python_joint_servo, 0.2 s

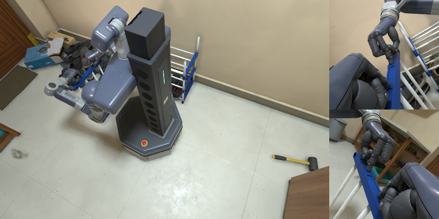R joints -32 24 45 109 46 -100 -52, 455 -54 570, 18 44 -88, 46 75 47, 0, tips 22 44 81, 17 51 125, 6 43 75, -10 40 66, -23 38 60. L joints 3 29 4 93 66 -102 -55, 459 50 570, 3 -47 -88, -19 86 -47, 0, tips 21 -44 80, 18 -54 126, 6 -44 74, -10 -40 66, -23 -39 60. Torso joints 170. Base. Camera -480 473 1586, 27 -40 -88, -88 -47 -5
right.servo_j([-0.558, 0.418, 0.792, 1.898, 0.809, -1.742, -0.907])
right.gripper.move(0.000)
right.move_thumb(0.022, 0.044, 0.081)
right.move_index(0.017, 0.051, 0.125)
right.move_middle(0.006, 0.043, 0.075)
right.move_ring(-0.010, 0.040, 0.066)
right.move_little(-0.023, 0.038, 0.060)
left.servo_j([0.047, 0.511, 0.071, 1.629, 1.146, -1.788, -0.964])
left.gripper.move(0.000)
left.move_thumb(0.021, -0.044, 0.080)
left.move_index(0.018, -0.054, 0.126)
left.move_middle(0.006, -0.044, 0.074)
left.move_ring(-0.010, -0.040, 0.066)
left.move_little(-0.023, -0.039, 0.060)
torso.move(0.170)
base.move(0.000, 0.000, 0.000)

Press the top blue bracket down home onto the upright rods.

right.servo_j([-0.564, 0.401, 0.791, 1.871, 0.786, -1.733, -0.921])
right.move_index(0.019, 0.040, 0.121)
right.move_little(-0.022, 0.038, 0.061)
left.servo_j([0.041, 0.496, 0.060, 1.607, 1.115, -1.784, -0.981])
left.move_index(0.020, -0.035, 0.119)
left.move_middle(0.006, -0.043, 0.075)
left.move_little(-0.022, -0.038, 0.060)
torso.move(0.168)
